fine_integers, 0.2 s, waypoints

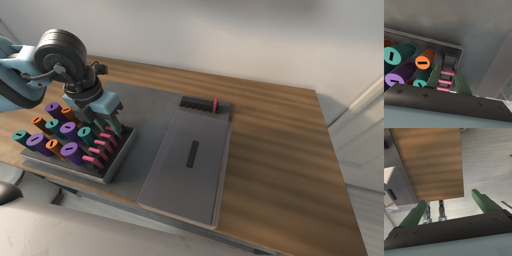R 411 -282 1083, 0 0 -100, 0 -100 0, 110. L 433 294 876, 0 0 -100, -7 -100 1, 33. Base. Head 11 52. Camera 211 15 1228, 60 12 -79, 20 -98 0
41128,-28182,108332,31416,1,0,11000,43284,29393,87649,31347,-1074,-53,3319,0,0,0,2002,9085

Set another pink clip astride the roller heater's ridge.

41143,-28180,108331,31416,1,4,11000,43286,29374,87628,31434,-986,-74,3919,11,-30,2,1994,9084
